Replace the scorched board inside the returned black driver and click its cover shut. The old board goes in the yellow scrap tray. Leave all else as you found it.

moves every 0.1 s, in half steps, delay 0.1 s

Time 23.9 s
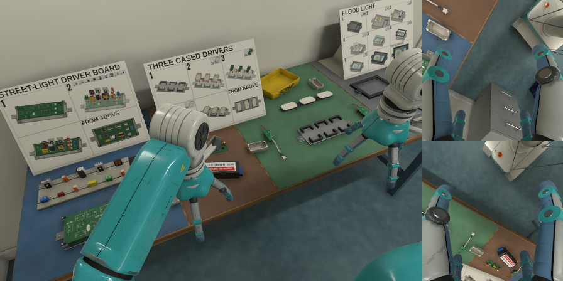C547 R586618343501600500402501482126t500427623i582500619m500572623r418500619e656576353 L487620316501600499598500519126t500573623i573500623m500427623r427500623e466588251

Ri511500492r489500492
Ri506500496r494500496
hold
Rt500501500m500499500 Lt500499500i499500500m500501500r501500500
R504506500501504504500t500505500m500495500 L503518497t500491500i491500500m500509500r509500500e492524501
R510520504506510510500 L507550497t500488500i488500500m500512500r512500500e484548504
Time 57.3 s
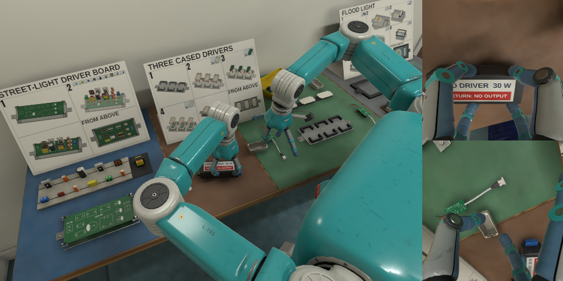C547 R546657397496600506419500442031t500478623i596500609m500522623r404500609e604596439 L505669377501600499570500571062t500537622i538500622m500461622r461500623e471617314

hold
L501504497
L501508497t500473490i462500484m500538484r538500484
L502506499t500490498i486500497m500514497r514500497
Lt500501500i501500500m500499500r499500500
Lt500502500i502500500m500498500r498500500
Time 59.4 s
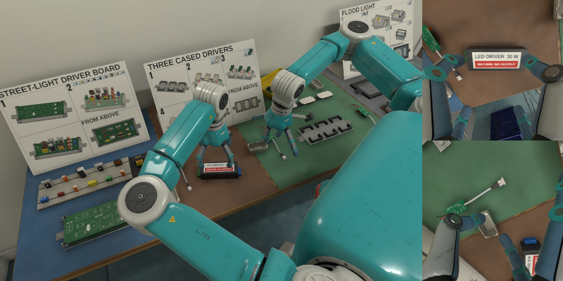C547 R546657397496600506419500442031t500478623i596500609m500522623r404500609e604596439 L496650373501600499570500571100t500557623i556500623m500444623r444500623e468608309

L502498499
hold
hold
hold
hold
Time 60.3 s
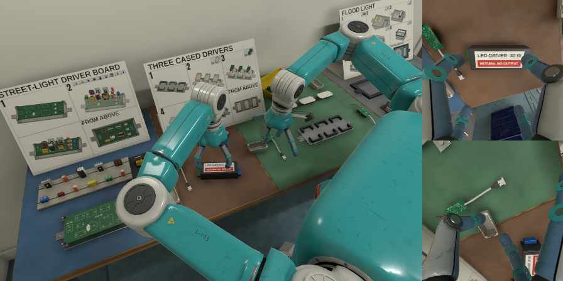C547 R546657397496600506419500442031t500478623i596500609m500522623r404500609e604596439 L496651373501600499570500571100t500557623i556500623m500444623r444500623e467608308

done
